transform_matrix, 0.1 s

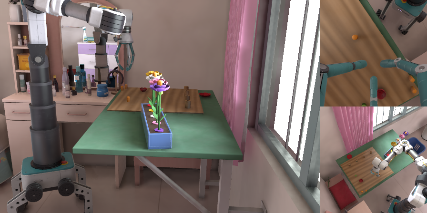R 474 -94 963, 0 0 -100, 0 100 0, 30, tips 0 -22 199, 19 11 199, -18 11 199. Base. Camera 22 -1792 1253, 35 89 -28, 93 -36 2
matrix: -1.000 -0.004 -0.005 0.474 -0.004 1.000 -0.001 -0.094 0.005 -0.001 -1.000 0.963; gripper: 0.030; thumb: 0.000 -0.022 0.199; index: 0.019 0.011 0.199; middle: -0.018 0.011 0.199
base: 0.000 0.000 0.000

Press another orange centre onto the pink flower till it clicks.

matrix: -1.000 0.023 0.007 0.481 0.023 1.000 0.003 -0.009 -0.007 0.004 -1.000 0.930
